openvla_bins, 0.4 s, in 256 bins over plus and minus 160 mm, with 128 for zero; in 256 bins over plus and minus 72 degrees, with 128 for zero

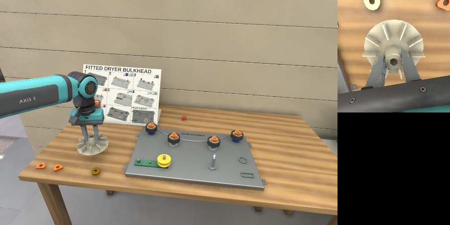R -307 99 794, -4 86 50, -99 3 -13, 28. Camera 595, 4 -86 -50

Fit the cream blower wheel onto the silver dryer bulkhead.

190 107 107 128 134 131 0
